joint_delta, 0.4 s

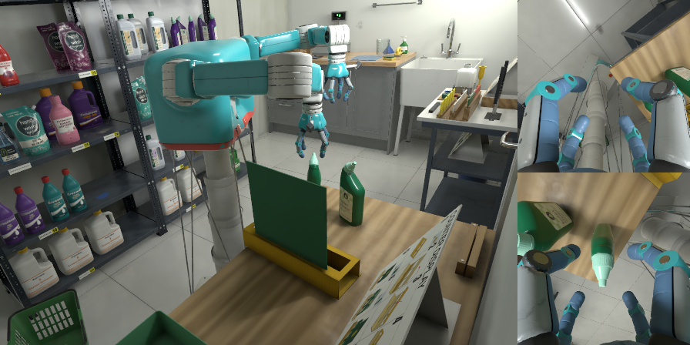R joints 88 43 -87 116 88 -76 -45, 366 -108 237, 0 -1 -100, -70 71 -1, 72, tips 0 -42 123, 42 0 123, 0 43 123, -43 0 123. L joints 84 50 -68 104 -84 93 53, 437 159 335, 0 -1 -100, 95 -32 0, 55, tips 0 34 123, 34 0 123, 0 -34 123, -35 0 123. Torso joints 567. Base. Camera 425 -1108 666, -21 87 -44, 98 19 -8

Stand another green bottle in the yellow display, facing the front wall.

R448474466473433534497484t500508500i492500500m500492500r508500500 L500500500500500500500501t500501500i500500500m500500500r500500500
